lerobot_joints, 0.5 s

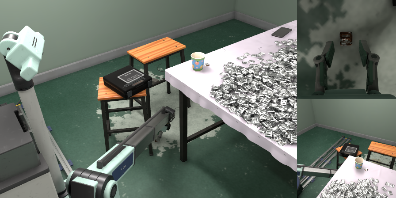R joints -38 70 275 282 20 -75 -108, 746 632 44, -26 22 -94, 64 77 0, 48. Torso joints 122. Base. Camera -144 -820 1542, 41 72 -57, 84 -53 -6
{"j1.pos": -37.7, "j2.pos": 69.7, "j3.pos": 275.1, "j4.pos": 282.5, "j5.pos": 20.1, "j6.pos": -75.0, "j7.pos": -108.4, "grip.pos": 50, "t1.pos": 121.5, "forward.pos": 0.0, "left.pos": 0.0, "turn_left.pos": 0.0}

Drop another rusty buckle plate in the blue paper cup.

{"j1.pos": -37.9, "j2.pos": 69.3, "j3.pos": 275.2, "j4.pos": 282.6, "j5.pos": 20.2, "j6.pos": -74.5, "j7.pos": -107.8, "grip.pos": 46, "t1.pos": 121.5, "forward.pos": 0.0, "left.pos": 0.2, "turn_left.pos": 0.0}
